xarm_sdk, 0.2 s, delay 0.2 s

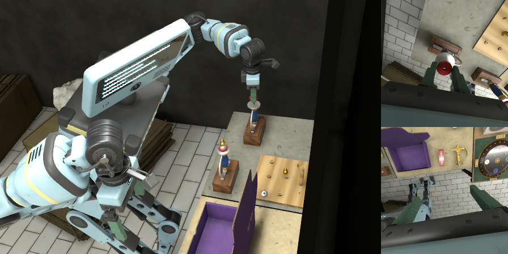R 288 -421 489, 0 0 -100, 0 -100 0, 110. L 456 370 211, -1 1 -100, 11 -99 -1, 34. Base. Camera 634 -895 1187, -26 71 -65, 96 23 -13
right.set_servo_cartesian([288.1, -421.5, 489.2, -180.0, -0.1, 0.0])
right.set_gripper_position(850)
left.set_servo_cartesian([456.1, 370.4, 210.5, -179.5, 0.3, 6.1])
left.set_gripper_position(263)
base.move(0.0, 0.0, 0.0)

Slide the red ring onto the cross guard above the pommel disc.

right.set_servo_cartesian([288.6, -421.7, 489.2, -180.0, -0.1, 0.0])
left.set_servo_cartesian([455.6, 370.2, 192.4, -179.5, 0.4, 6.1])
left.set_gripper_position(176)
base.move(0.1, 0.1, 0.0)
